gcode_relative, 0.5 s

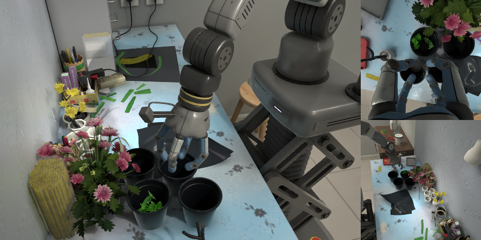R 425 190 166, 27 7 -96, -60 -77 -23, 37, tips 0 -26 123, 24 0 123, 0 25 123, -24 0 123. Camera 563 639 628, -24 -76 -61, -95 31 0

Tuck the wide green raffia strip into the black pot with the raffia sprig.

G91 G1 X-23.8 Y-53.2 Z-3.0 A-5.7 B1.6 C17.5 S102.5
M100 (thumb) 0.0 -20.2 0.2
M100 (index) 21.0 0.0 0.1
M100 (middle) 0.0 21.0 0.1
M100 (ring) -21.1 0.0 0.1
